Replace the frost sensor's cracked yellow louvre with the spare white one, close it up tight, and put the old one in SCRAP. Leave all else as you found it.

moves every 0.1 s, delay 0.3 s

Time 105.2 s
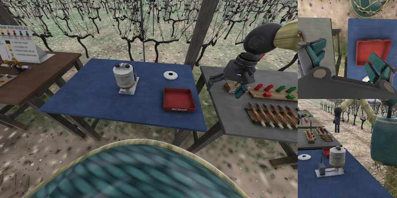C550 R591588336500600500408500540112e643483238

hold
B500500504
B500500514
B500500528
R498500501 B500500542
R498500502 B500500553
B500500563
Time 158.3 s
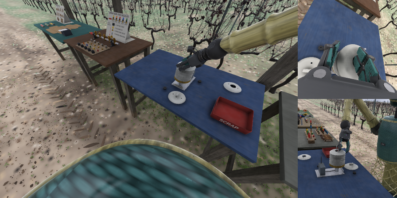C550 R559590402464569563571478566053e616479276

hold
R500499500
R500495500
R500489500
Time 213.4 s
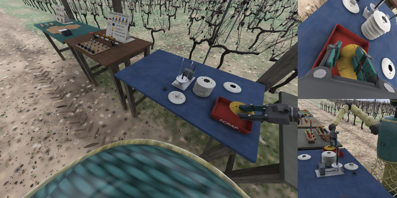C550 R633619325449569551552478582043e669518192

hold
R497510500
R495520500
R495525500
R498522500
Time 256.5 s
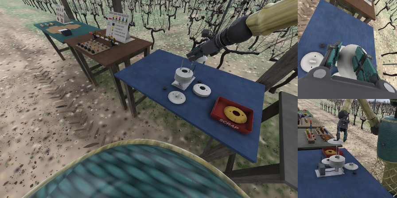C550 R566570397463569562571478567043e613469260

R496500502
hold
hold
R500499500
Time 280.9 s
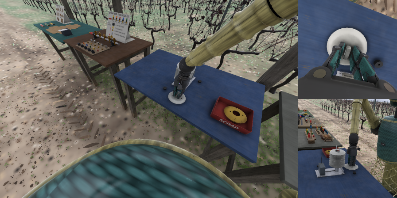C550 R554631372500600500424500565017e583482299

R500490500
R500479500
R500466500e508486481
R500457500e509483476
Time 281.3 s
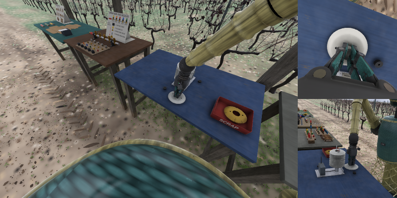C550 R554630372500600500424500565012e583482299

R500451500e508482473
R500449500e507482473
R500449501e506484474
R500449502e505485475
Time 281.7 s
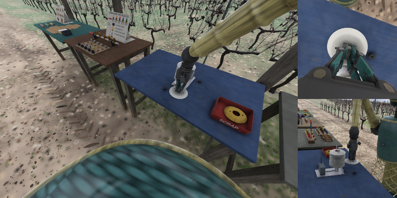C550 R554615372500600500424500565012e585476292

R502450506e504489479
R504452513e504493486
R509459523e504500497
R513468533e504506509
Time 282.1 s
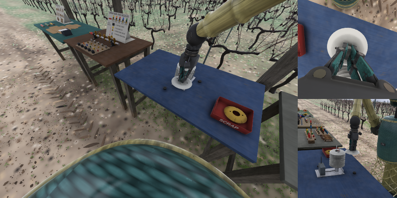C550 R554592372500600500424500565012e588469280

R516480541e503513520
R518489545e502518527
R518496547e501522531
R517500545e500522531
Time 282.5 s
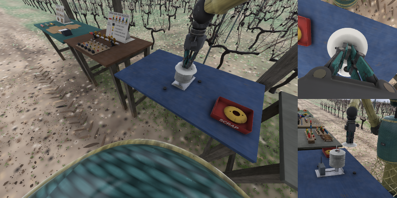C550 R559576384500600500424500565012e590468278

R514501536e499519525
R510501525e499514517
R506500514
R503500508
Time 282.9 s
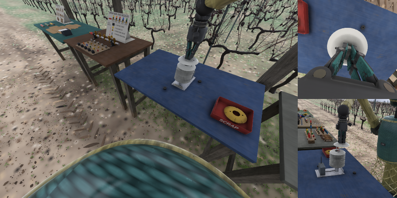C550 R566574403499600499424500565012e591477290

hold
R500500501
hold
hold
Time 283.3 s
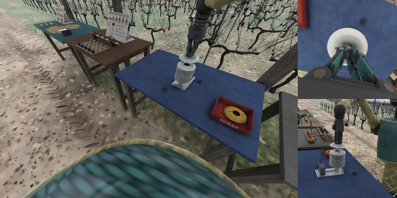C550 R569574409500600500424500565012e591482296

hold
R500503500
R500506500
R499510500
R499513500
R499517499
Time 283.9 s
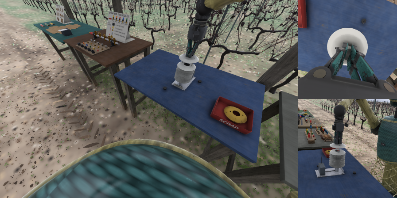C550 R569575409500600500424500565012e591482296

R500518499
R500514500
R500508500
hold
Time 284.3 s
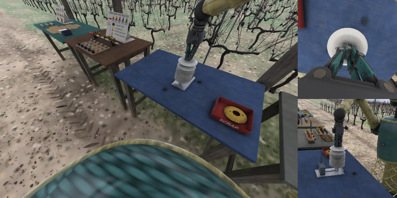C550 R569581409500600500424500565012e591483298

hold
R500501500
hold
hold
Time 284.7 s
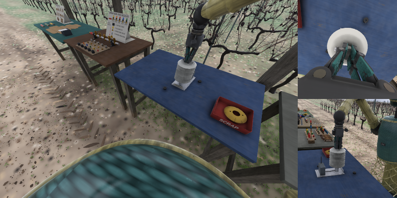C550 R569584409500600500424500565012e591484299

R500501500500500500519
hold
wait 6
R499494500
R499484500e502496495
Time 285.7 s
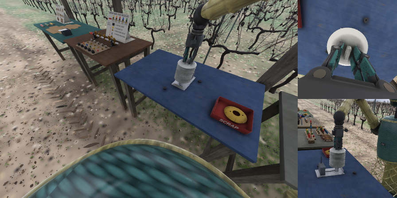C550 R569585409500600500424500565031e591484299

R495479498500498500514
R488483496500494500500
R475491493500489500500
R461498489500482500500
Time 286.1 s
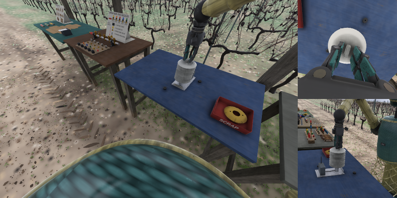C550 R569580408500600500424500565031e591484298

R451502486500477500500
R448505485500474500500e492500502
R451515485500471500500e497505507
R458527487500469500500e500511512
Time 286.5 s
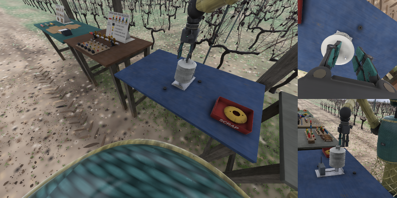C550 R556577405500600500412500547045e588481296

R468538491499468500500e504517517
R479548494499469501500e508523521
R490553497500472501500e511526522
R496554499500474501500e513529522
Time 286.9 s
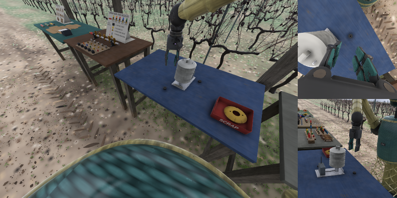C550 R536585399501600500400501505045e586482299

R499553499500476500500e512530521
R500554500500477500500e511531521
R500547500500481500500e508527518
R500536500501489500500e504520513
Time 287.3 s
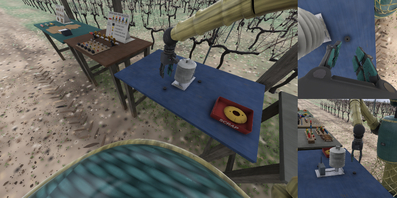C550 R532608398500600500407500464045e589493308

R500524499501495500500e501512507
R500514499
R500506500
hold
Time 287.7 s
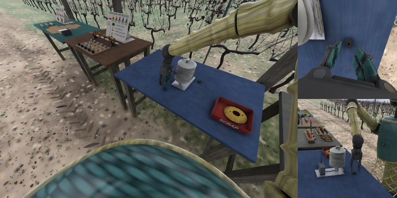C550 R532627398500600500417500444045e593505316

hold
hold
hold
hold
R500505500
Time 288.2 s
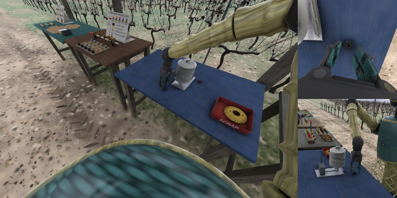C550 R532629398500600500418500443045e592507317

R500511500
R500513500
R500511500
R500507500
R500504500
hold
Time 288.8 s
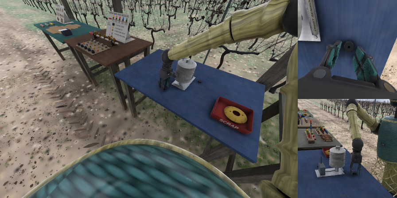C550 R532633398500600500418500443045e592508318

hold
R500500500500500500474
hold
hold
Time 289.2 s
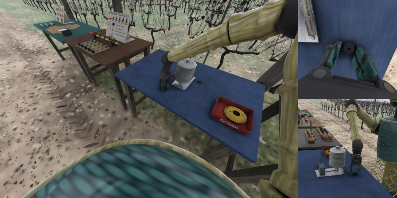C550 R532635398500600500418500443045e591509319

hold
R499497500
R500489500
R500477500
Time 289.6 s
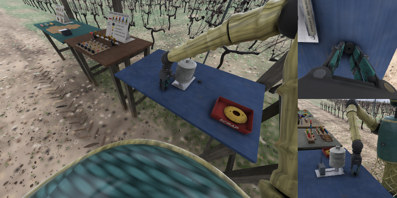C550 R532635398500600500418500443027e591509319

R502463501e507485488
R503453502e509482485
R504447503e507480483
R504446502e505480482
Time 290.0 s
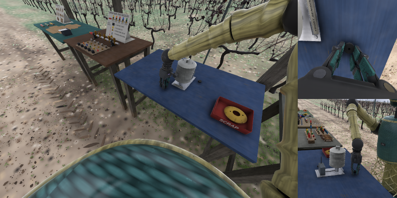C550 R532630398500600500418500443027e592507317

R505445503e504482483
R508446505e504483484
R513449509e505487487
R519452514e506492490
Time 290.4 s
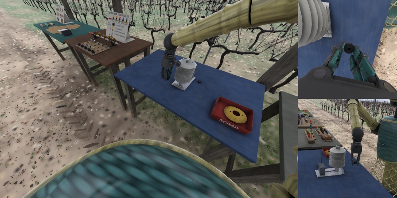C550 R534609399500600500418500443027e595498310

R527460519e508499495
R534468524e509504499
R539479527e509509504
R540489527e509513507
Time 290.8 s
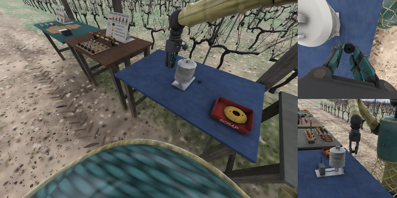C550 R540586403500600500418500443027e597493304

R530499521
R519505513
R508508506
R502507502
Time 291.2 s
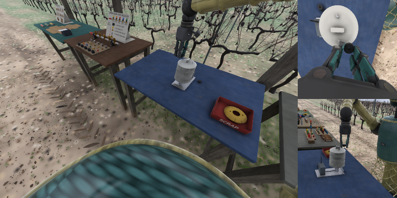C550 R555576414499600500418499443027e601496305

R500505500
hold
hold
hold
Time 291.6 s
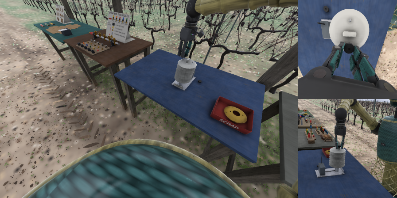C550 R561579417500600500418500443027e602499307

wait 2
R499502500
R499504499
R500505499
R500505500
R500505500
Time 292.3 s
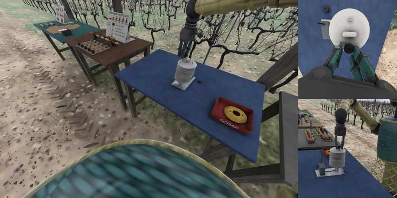C550 R560579417500600500418500443027e602499307

R500505500
R500505500
R500504500
hold
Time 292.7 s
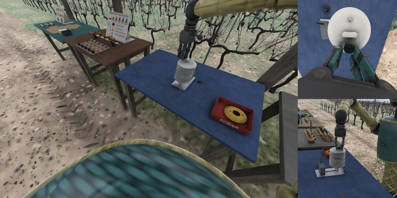C550 R560582417500600500418500443027e602500308

hold
R500500499500500500510
hold
R500500500
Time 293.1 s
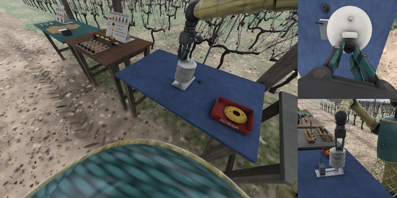C550 R560583417500600500418500443027e603500308

hold
R500495500
R500485500
R508482499500500500507
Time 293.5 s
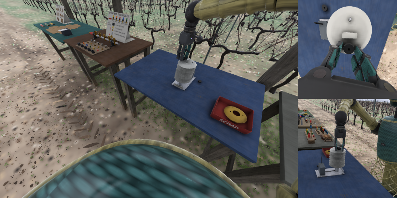C550 R561583417500600500418500443037e603500308

R521487498e513499493
R536495497e522502490
R547499496e526504488
R552499495e527505487
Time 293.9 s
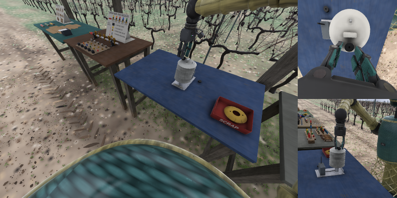C550 R562579417500600500418500443038e603498307

R553499496e526505487
R553502496e525506488
R553507496e524509489
R549516496e523512491
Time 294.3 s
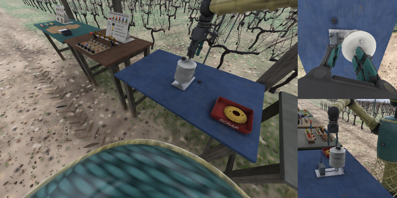C550 R580577415500600500418500443044e613500302

R543527497e521515495
R532538498e518517499
R520546498e514519503
R509552499e510520506
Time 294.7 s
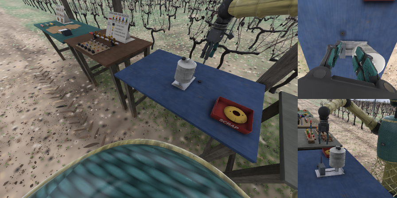C550 R603581413499600500418499443044e624504297

R503553500e507520508
R500553500e505520510
R500552499e505521510
R500546499e504519509
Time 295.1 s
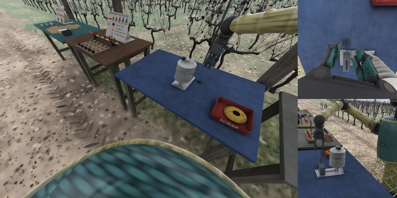C550 R613600413500600500418499443044e630512298

R499536500e502515507
R499523500e501510505
R499512500
R500505500
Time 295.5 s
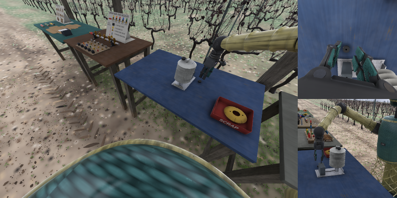C550 R613622412500600499418499443044e632521303

R500502500
hold
hold
hold
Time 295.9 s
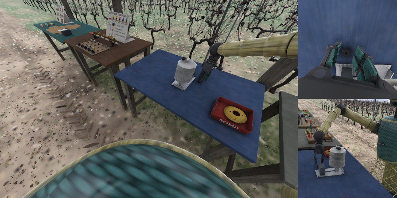C550 R613629413500600500418500443044e632524304

hold
R500506500
R500511500
R500513500
R499510500
R499506500
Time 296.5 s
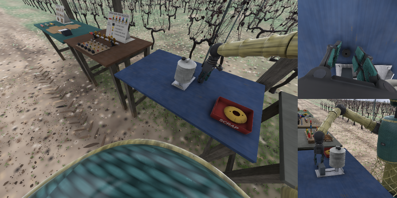C550 R613630413500600500418500443044e632525305

R499504500
hold
hold
R500499500500500500474
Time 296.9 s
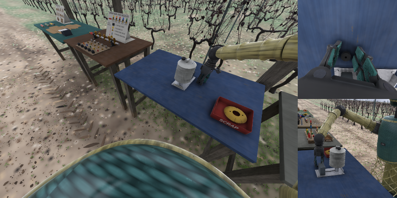C550 R613635413500600500418500443044e632527306

hold
hold
hold
R499498500
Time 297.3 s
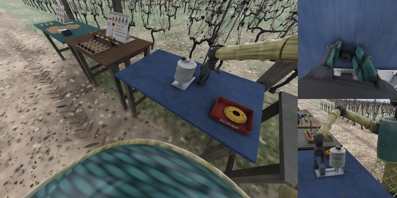C550 R613635413500600500418500443044e632527306

R499489499
R498477499e501490493
R495462498e500483490
R492453497e497477489
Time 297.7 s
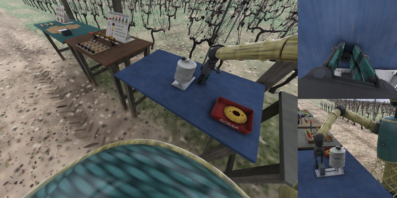C550 R613635413500600500418500443027e632527306

R490447497e495474488
R489446496e494475488
R489446496e493475488
R488447496e492476488
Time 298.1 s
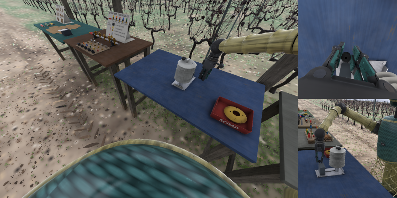C550 R611621412500600500418500443027e632520302

R482448494e490475489
R476452491e488475489
R468459488e487476490
R460467486e486478491
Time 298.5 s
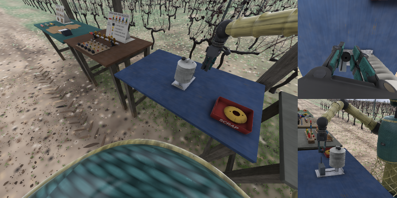C550 R606597410500600500418500443027e629509297

R454477485e484479493
R454487484e485483495
R465498488e490490498
R479505493
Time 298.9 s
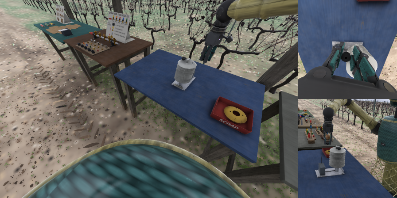C550 R593579405500600500418500443027e623498292

R492509497
R498508499
R500504500
hold
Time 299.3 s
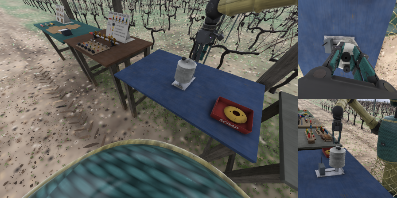C550 R578577400500600500418500443027e619493291

hold
hold
hold
R500500500
R500502500
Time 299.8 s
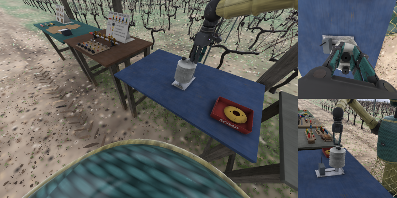C550 R577579400500600500418500443027e619493291

R500504500
R499505500
R499505500
R499505500
R500505500
R500505500
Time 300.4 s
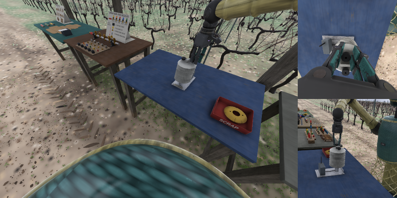C550 R577581400500600500418500443027e619494292

R500503500
hold
hold
R500501499500500500510
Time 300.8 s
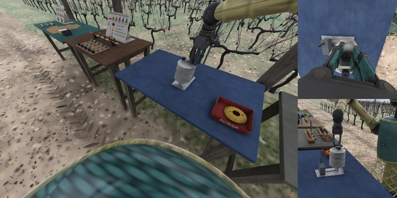C550 R577583400500600500418500443027e619494292

R500501499500500499509
hold
hold
R500494500
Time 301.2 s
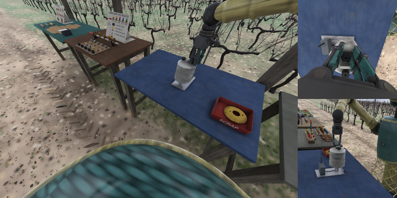C550 R578583400500600500418500443033e619494292

R500485500
R498482500500503500540e499496496
R496488501500507500540
R495496502500515500540
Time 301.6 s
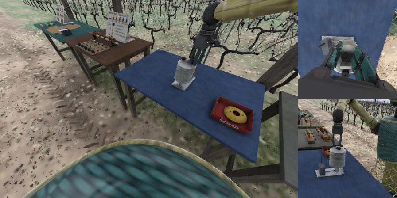C550 R578582400500600500418500443036e618494292

R491499502500524500540
R487499502500531500525
R486499503500533500500e478487502
R487501503500534500500e478489503
